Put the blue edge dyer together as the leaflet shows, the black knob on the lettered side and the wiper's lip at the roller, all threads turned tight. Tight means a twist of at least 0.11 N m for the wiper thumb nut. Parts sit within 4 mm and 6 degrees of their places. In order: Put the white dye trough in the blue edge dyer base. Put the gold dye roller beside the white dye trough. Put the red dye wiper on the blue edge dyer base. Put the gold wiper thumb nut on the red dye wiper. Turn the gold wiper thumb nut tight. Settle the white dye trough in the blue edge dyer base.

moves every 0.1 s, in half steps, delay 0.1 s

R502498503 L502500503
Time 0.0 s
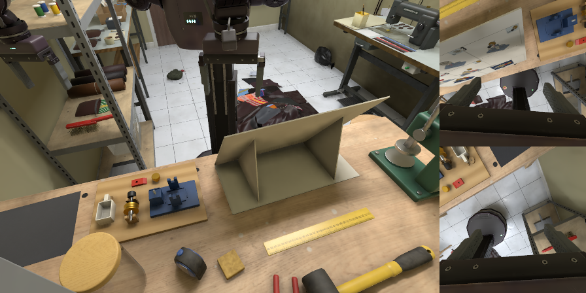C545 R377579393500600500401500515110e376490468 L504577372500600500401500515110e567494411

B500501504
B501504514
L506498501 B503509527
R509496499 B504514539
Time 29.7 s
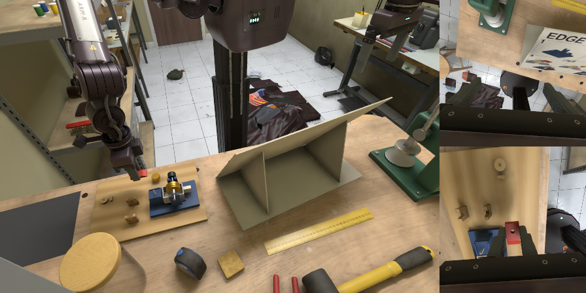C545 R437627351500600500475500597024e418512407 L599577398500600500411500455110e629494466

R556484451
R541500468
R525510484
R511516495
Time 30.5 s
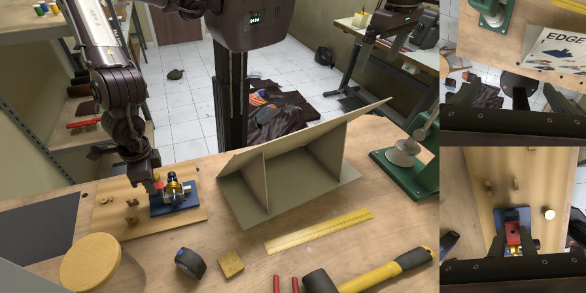C545 R448628341500600500476500597024e423516399 L599577398500600500411500455110e629494466

hold
R502500503
R502504503
R501508502
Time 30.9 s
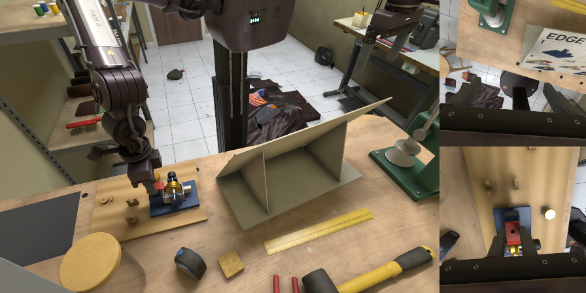C545 R449628341500600500475500597024e423516398 L599577398500600500411500455110e629494466

R499508503
R501508504
R501508504
R499508503
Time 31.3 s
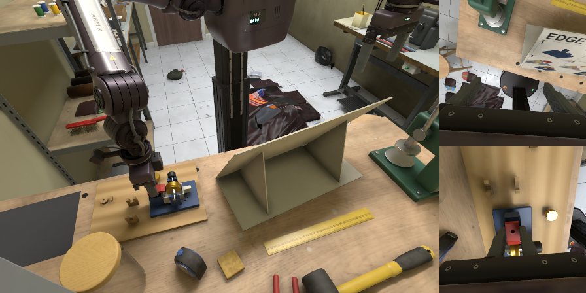C545 R449631341500600500475500597024e423517398 L599577397500600500411500455110e629494466

R499508503
R501508504
R502508503
R499506503
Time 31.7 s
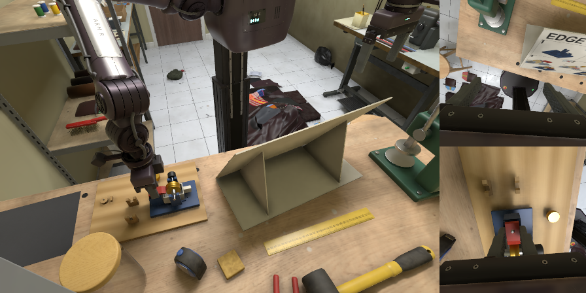C545 R449633341500600500475500597024e424518397 L599577397500600500411500455110e629494466

hold
hold
R501498504500500500523
hold
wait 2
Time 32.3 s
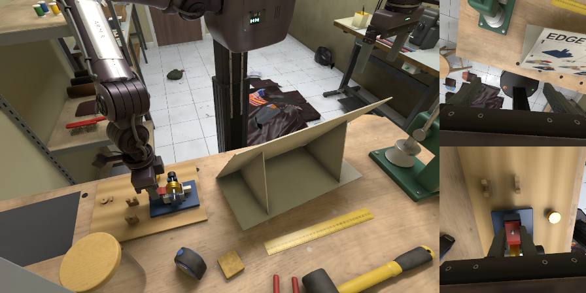C545 R449634341500600500475500597024e424518396 L599577397500600500411500455110e629494466

hold
hold
R499488503
R499474503
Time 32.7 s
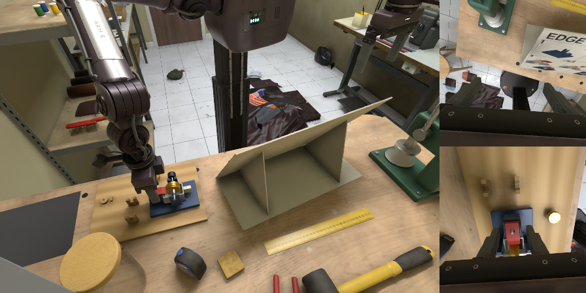C545 R449634341500600500475500597047e424518397 L599577397500600500411500455110e629494466

R500462507500502500500
R498452516500504500500
R489464534500510500500
R479490559500520500500
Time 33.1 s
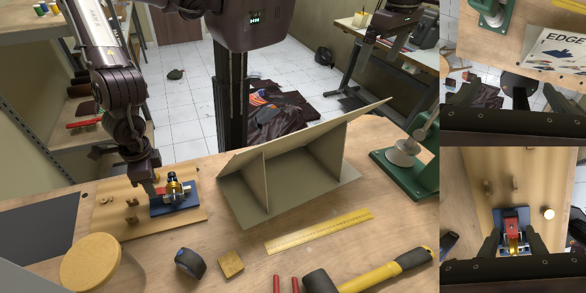C545 R448625343500600500478500598047e420515402 L599577397500600500411500455110e629494466

R474522577500526500500
R475548581500526500500
R480552568501520502500
R490542543501512502500
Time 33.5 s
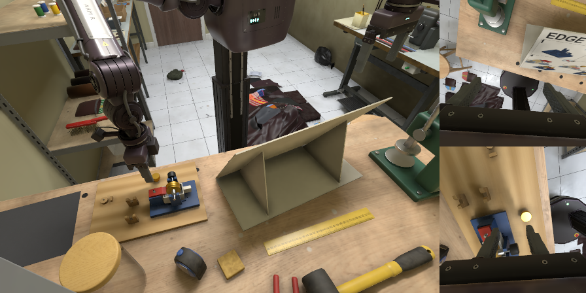C545 R442632358500600500496500600047e415515410 L599577398500600500411500455110e629494466

R496524519500506500500
R498508508
hold
hold
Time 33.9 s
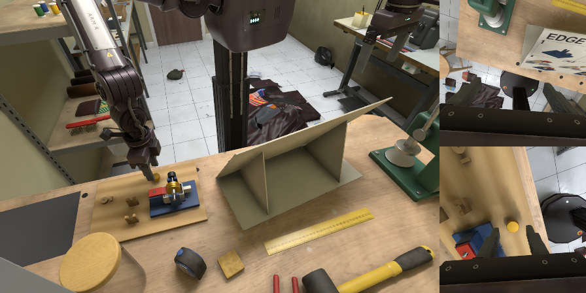C545 R442637362500600500500500600047e414516410 L599577397500600500411500455110e629494466

R501508504
R502520503
R502526503
R501528502
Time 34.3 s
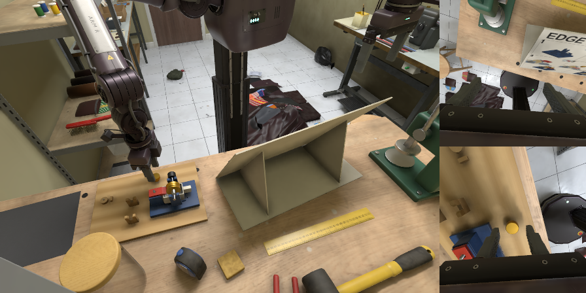C545 R442639362500600500500500600047e414518410 L599577398500600500411500455110e629494466

R501522502
R501512504
hold
hold
